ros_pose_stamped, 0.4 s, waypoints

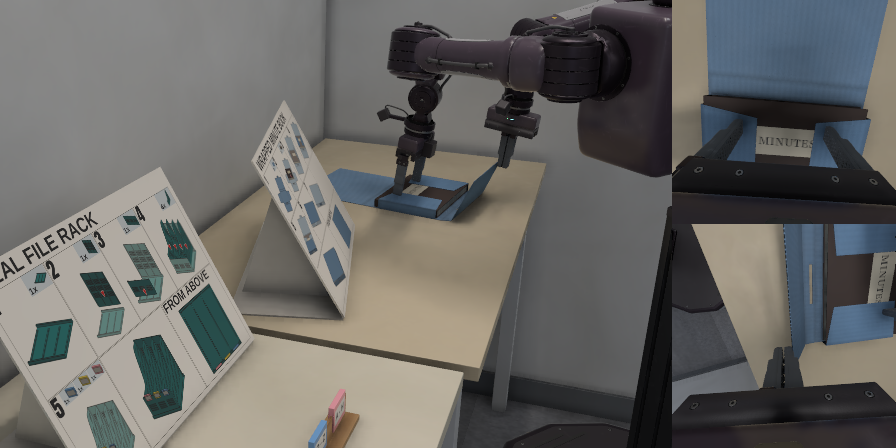R 454 -37 95, 10 6 -99, 86 49 11, 1. L 584 132 34, 12 7 -99, 50 -86 0, 104. Base. Camera -880 1313 650, 77 -52 -36, -55 -84 3
right_pose: {position: {x: 0.4537, y: -0.0371, z: 0.0953}, orientation: {x: 0.501, y: 0.863, z: 0.048, w: 0.028}}
right_gripper: {position: 0.0014}
left_pose: {position: {x: 0.5842, y: 0.1323, z: 0.0341}, orientation: {x: -0.963, y: -0.259, z: -0.068, w: 0.018}}
left_gripper: {position: 0.1043}
base: {forward: 0.0000, left: 0.0000, turn_left: 0.000}

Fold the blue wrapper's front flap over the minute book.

right_pose: {position: {x: 0.4893, y: -0.0167, z: 0.0788}, orientation: {x: 0.492, y: 0.847, z: 0.174, w: 0.101}}
right_gripper: {position: 0.0059}
left_pose: {position: {x: 0.5831, y: 0.1328, z: 0.0290}, orientation: {x: -0.964, y: -0.257, z: -0.067, w: 0.018}}
left_gripper: {position: 0.1048}
base: {forward: -0.0001, left: 0.0000, turn_left: 0.000}
